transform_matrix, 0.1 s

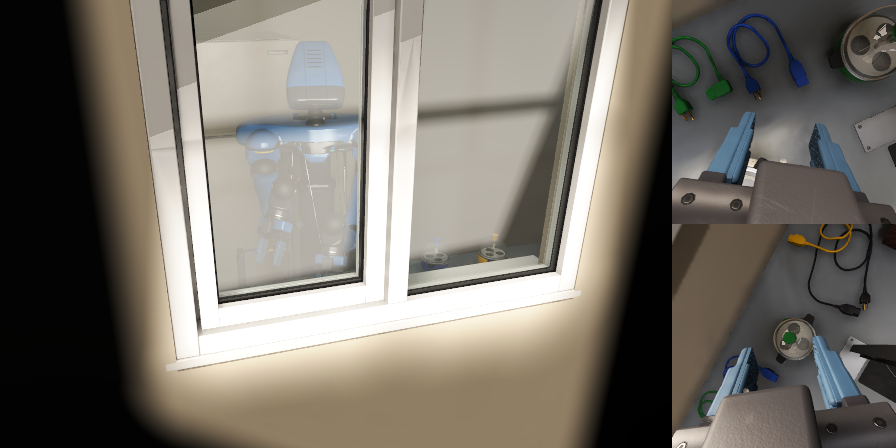R 773 -172 347, 48 -23 -85, -60 -79 -12, 56. L 725 13 200, 36 -9 -93, -35 -93 -4, 56. Base. Camera 2285 -64 1094, -92 6 -39, 6 100 0
right matrix: 0.645 -0.596 0.478 0.773 -0.562 -0.794 -0.231 -0.172 0.517 -0.119 -0.848 0.347; gripper: 0.056
left matrix: 0.862 -0.354 0.363 0.725 -0.344 -0.934 -0.093 0.013 0.372 -0.044 -0.927 0.200; gripper: 0.056
base: 0.000 0.000 0.000

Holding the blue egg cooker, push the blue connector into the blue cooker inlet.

right matrix: 0.645 -0.597 0.478 0.773 -0.560 -0.794 -0.236 -0.168 0.520 -0.115 -0.846 0.348
left matrix: 0.862 -0.354 0.364 0.724 -0.343 -0.934 -0.098 0.016 0.375 -0.040 -0.926 0.200
base: 0.003 -0.019 -0.024
